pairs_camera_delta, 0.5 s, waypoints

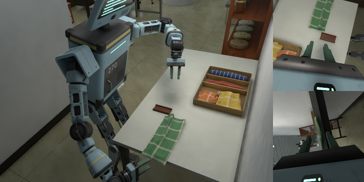R 60 389 1187, 83 -32 46, 1 83 56, 51. L 250 -88 1446, -5 100 2, -91 -5 42, 34. Base. Camera 1825, -7 -80 -60

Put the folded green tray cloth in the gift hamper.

R: position x=+33 y=-19 z=+21 rotation rx=+0.0 ry=+0.0 rz=+0.0 grip=-14 | L: position x=+0 y=+0 z=+0 | base forward=+0 left=+0 turn_left=+0.0
